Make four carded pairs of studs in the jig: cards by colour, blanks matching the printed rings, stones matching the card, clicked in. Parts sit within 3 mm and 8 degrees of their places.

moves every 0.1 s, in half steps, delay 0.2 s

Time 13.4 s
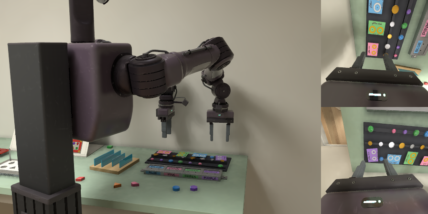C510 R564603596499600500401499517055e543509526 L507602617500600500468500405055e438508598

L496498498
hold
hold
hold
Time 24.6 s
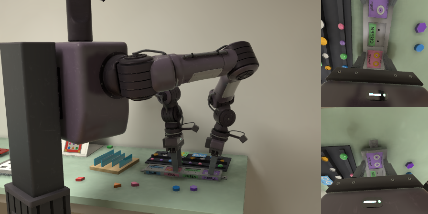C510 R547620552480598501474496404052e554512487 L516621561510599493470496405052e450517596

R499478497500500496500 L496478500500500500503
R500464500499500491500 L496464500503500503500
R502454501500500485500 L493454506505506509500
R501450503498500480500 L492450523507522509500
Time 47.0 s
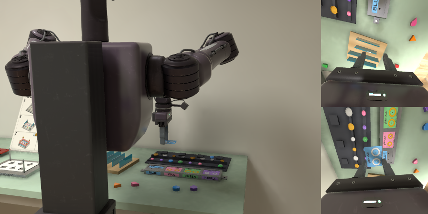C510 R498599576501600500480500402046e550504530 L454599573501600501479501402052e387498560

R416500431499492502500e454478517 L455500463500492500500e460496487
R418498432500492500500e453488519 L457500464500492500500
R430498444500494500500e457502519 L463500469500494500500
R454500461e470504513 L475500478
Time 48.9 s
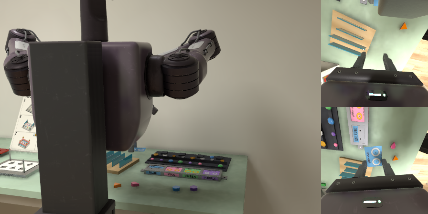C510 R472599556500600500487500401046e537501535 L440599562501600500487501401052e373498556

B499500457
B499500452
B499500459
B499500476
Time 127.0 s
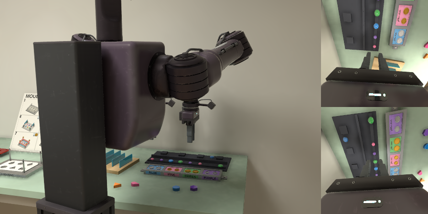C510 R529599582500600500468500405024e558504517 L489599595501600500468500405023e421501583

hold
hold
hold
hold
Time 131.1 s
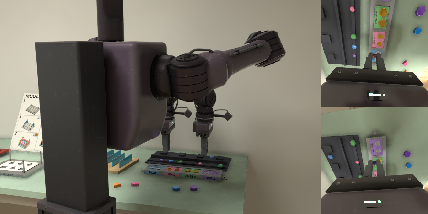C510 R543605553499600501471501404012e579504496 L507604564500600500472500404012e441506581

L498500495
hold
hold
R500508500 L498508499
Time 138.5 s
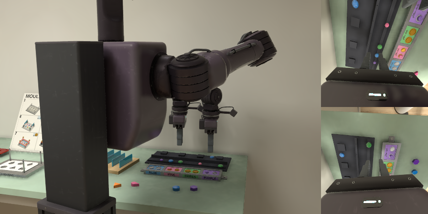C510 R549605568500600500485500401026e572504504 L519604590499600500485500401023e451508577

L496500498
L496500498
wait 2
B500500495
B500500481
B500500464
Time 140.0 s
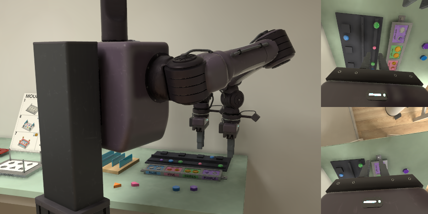C510 R564605551500600500468500405026e577504484 L539605578500600500468500405023e469508577

hold
hold
hold
hold
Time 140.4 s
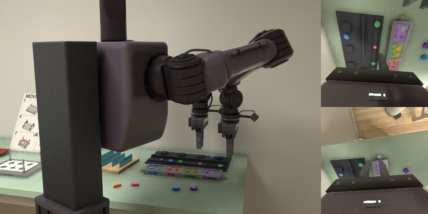C510 R565605551500600500468500405026e577504484 L539605578500600500468500405023e469509577

L496510498
L498522499
L499536497
L501546498
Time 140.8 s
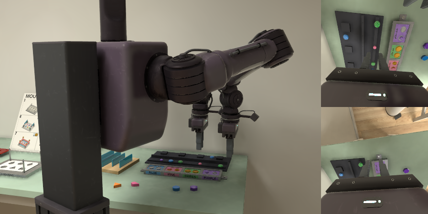C510 R564605551500600500468500405026e577504484 L539607578499600500468500405023e470510577

L499552497
L499550497
L498540499
L496526498
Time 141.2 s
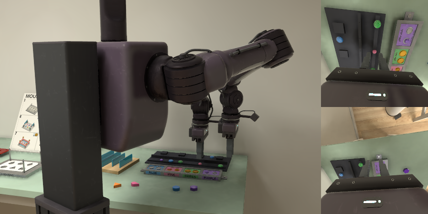C510 R565605551500600500468500405026e577504484 L540618578499600500468500405023e472517576

L496512498
hold
hold
L498498499
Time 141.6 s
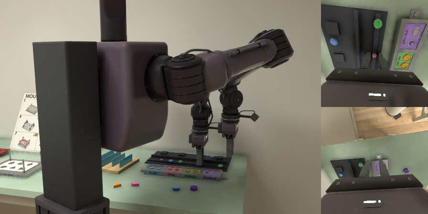C510 R565605551500600500468500405026e577504484 L540622578500600500468500405023e473519576

hold
L498498499500500500477
hold
hold
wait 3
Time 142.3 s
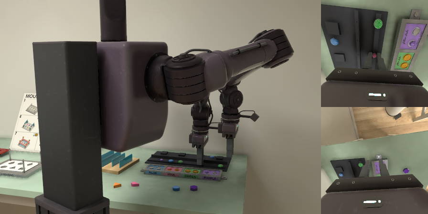C510 R565605551500600500468500405026e577504484 L540622578499600500468500405012e473519576

R498496499500500500497 L496492498
R498494499 L496478498
R496488498 L496458498
R496484498 L496440500500502500500e496464500
R488480508500506500500 L488430503500506500500e488454503
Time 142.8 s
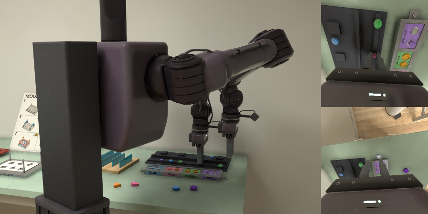C510 R565604551500600500468500405023e577504484 L540619578500600500468500405012e472517577

R473480521500514500500 L472426510500512500500
R455484535500522500500 L452436521498522499500
R438488548500530500500 L435454531498530499500
R432492556500534500500 L427472534500534500500
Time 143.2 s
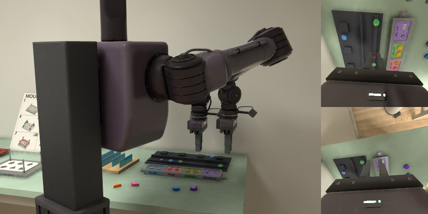C510 R561600555500600500461500408023e574503488 L536604579500600501461501408012e464506580

R433496554500534500500 L429488533500534500500
R444498544500528500500 L441498525500528500500
R463498530501520498500 L461500516499520502500e473490506
R481498514501512498500 L478498506501512503500
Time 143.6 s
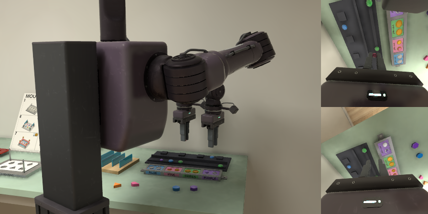C510 R548599565500600500441500419023e568506497 L522599586501600500442500419012e452502585

R495500502
L501498498500500500500
hold
L499500497
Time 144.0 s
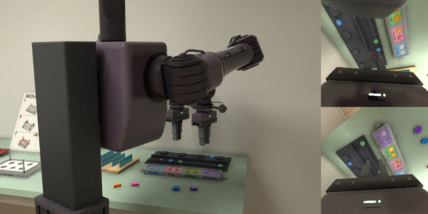C510 R543599570501600500433500425023e563507502 L517599589500600500434500425012e448500586

hold
R500498496
R501498494 L502496496
hold
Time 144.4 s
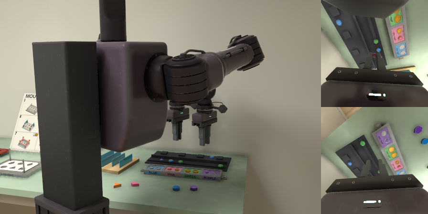C510 R543599570501600500434500425023e563507502 L517599589500600500434500425012e448500586

R502498496
hold
hold
B500500501
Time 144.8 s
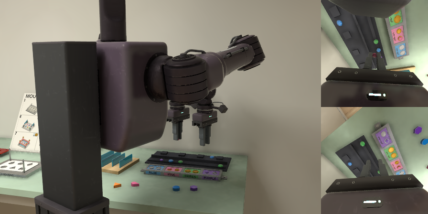C510 R543599570501600500434500425023e564507502 L517599589500600500434500425012e448500586

B500500509
B499499523
B499497539
B498496553
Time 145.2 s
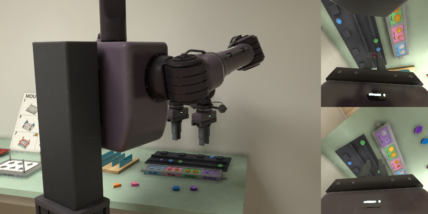C510 R542599571500600500435500424023e563507503 L515599590500600500435500424012e447500585

B498496562
B498496566
B498496566
B498497562
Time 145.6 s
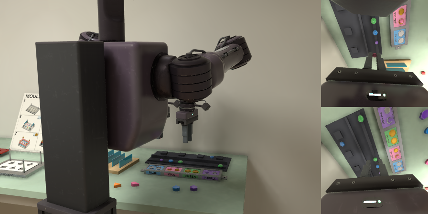C510 R521599583501600500451500413023e555507521 L491599596500600500451500413012e424500579

B499497553
B499498540
B499498525
hold
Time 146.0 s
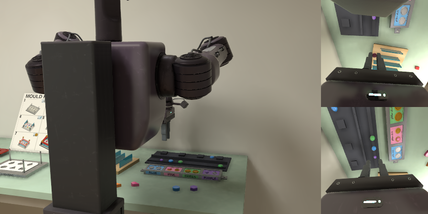C510 R503599590501600500465500406023e547507533 L471599599500600500465500406012e410500572

hold
hold
hold
hold
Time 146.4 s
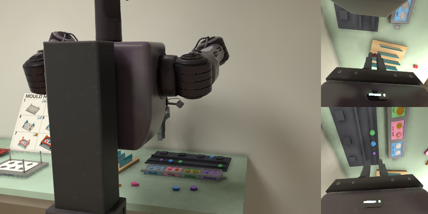C510 R500599591501600500468500405023e545507536 L468599598500600500468500405012e406500569

hold
hold
L502498496
hold
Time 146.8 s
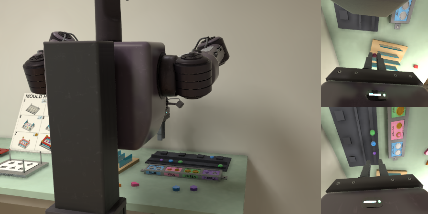C510 R500599591501600500468500405023e545507536 L468599598500600500468500405012e406500569

hold
R501508498
R501520498
R501534498
R501546498
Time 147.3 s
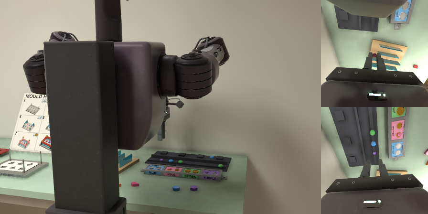C510 R500600591500600500468500405023e544508536 L468599598500600500468500405012e406500569

R501556498
R501558498
R501554498
R501548498
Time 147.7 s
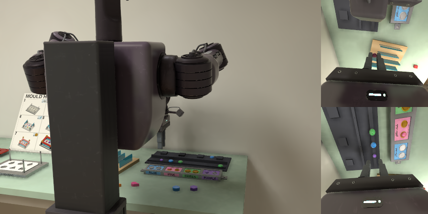C510 R500612591501600500468500405023e543515538 L468599598500600500468500405012e406500569

R501536498
R501524498
R501510498
hold
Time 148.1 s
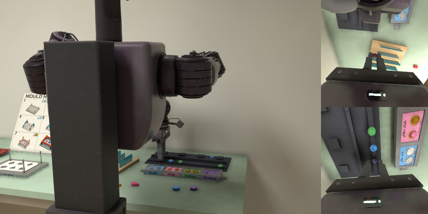C510 R500621591501600500468500405023e542521538 L468599598500600500468500405012e406500569

hold
R501498498502500501477
hold
hold
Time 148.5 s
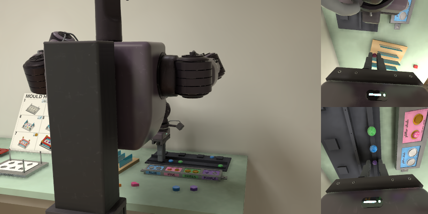C510 R500622592500600501468501405023e542521538 L468599598500600500468500405012e406500569

hold
hold
hold
R502494496
R502484496 L501500498
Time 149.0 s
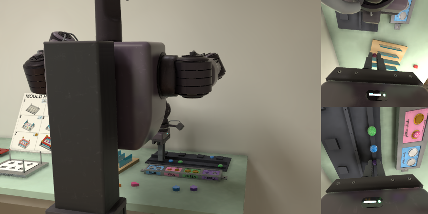C510 R500622592500600501468501405012e542521538 L468599598500600500468500405012e406500569

R502468496 L502502496
R502454496e501470498 L502504496
R510446487499498502500 L510506487500498500500
R528444471497494501500 L524508469500494500500
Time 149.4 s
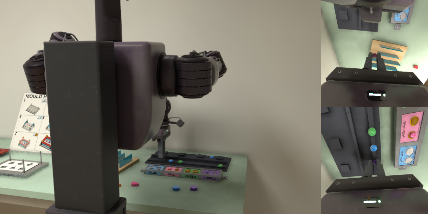C510 R500616591500600501468501405012e543517538 L468600598500600500468500405012e406500569

R550450454498492499500 L544508449502490501500
R570464439500488500500 L559510434502488501500
R581480428500486500500 L568510423500486500500
R582492426500484500500 L569508421500486500500e558512501
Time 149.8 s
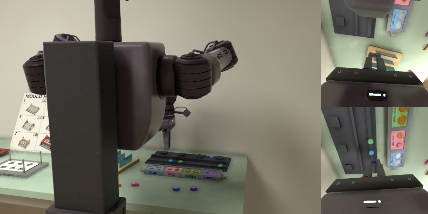C510 R510606582500600501474501403012e557509531 L477602589500600500474500403012e411503570

R578498429500484500500 L568508423500486500500e562510498
R575500432498486499500 L565508425498486499500e563516496
R561498444498488499500 L553506438498488499500
R541498461498492499500 L533502458501492498500
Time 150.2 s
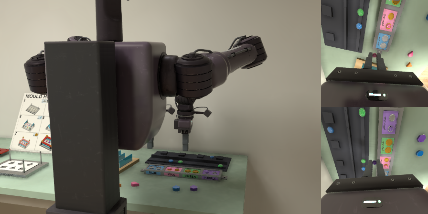C510 R528605567500600501485501401012e575507516 L492604571500600500485500401012e424505570

R520500478 L517502477501496498500
R506500492
hold
hold
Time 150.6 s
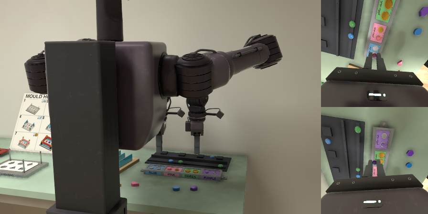C510 R534605561500600500489500401012e580507511 L498605565500600500489500401012e429507569

hold
L499498497
hold
R496498500
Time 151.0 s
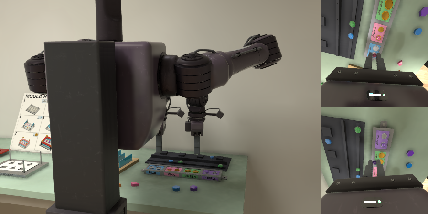C510 R535605561500600500489500401012e580507510 L498605566500600500489500401012e429507569

L496498498
hold
hold
hold
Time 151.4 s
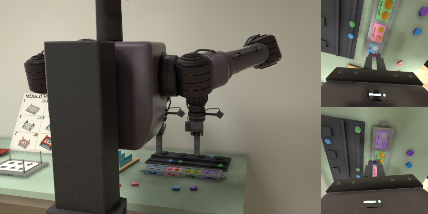C510 R534605562500600500489500401012e579507511 L498605566500600500489500401012e429507569

B500500495
B501500481
B503500463
B504501452
B503501451
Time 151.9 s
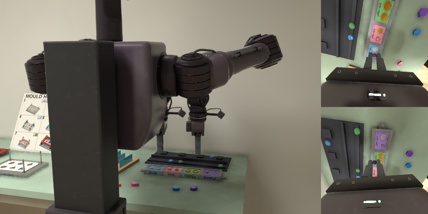C510 R538605559500600500485500401012e582507504 L501605564500600500485500401012e435507571

B503500461
B502500479
hold
hold
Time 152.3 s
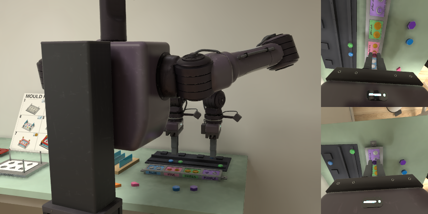C510 R550605550500600500473500404012e586507492 L514605560500600500473500404012e447507575

hold
hold
hold
R499508497 L499508497
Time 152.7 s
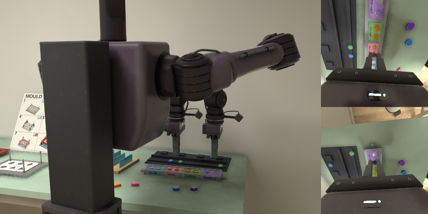C510 R550605550500600500472500404012e586507492 L514605560500600500472500404012e448507575

R498518499 L498518499
R498530499 L498532499
R498540499 L496542498
R498544499 L497544497
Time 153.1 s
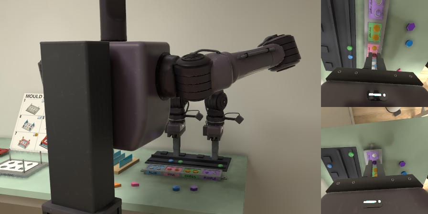C510 R550608549500600500472500404012e586509493 L515607560500600500472500404012e449510575

R499542497 L499542497
R499532497 L498534499
R499522497 L496522498
R496510498 L496510498
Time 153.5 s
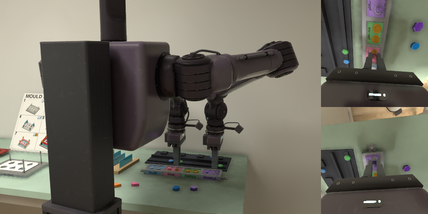C510 R550618549500600500472500404012e585514494 L515617559500600500472500404012e450515575

hold
hold
hold
hold
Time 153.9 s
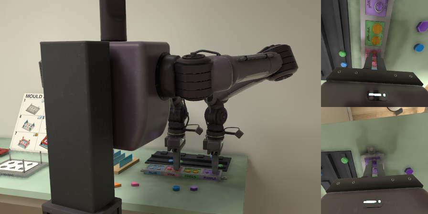C510 R550620549500600500472500404012e585515495 L515620559500600500472500404012e451516575

hold
R497498501 L497498503
hold
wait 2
R498500499 L497500497
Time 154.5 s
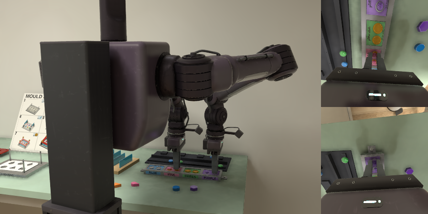C510 R550620549500600500472500404012e585514495 L515620560500600500472500404012e450516575

R498502499 L497504497
R496504498
R496504498500500500510 L498502499500500500510
R498500499500500500507 L498502499500500500506
hold
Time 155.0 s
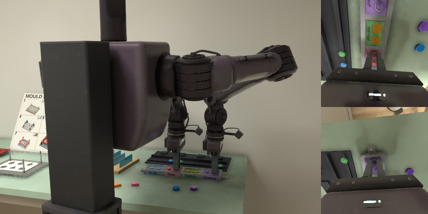C510 R550621549500600500472500404012e585515495 L515620560500600500472500404012e451517575

hold
L498498499
R496490498 L498490499
R496484498500500500481 L499484497500500500482
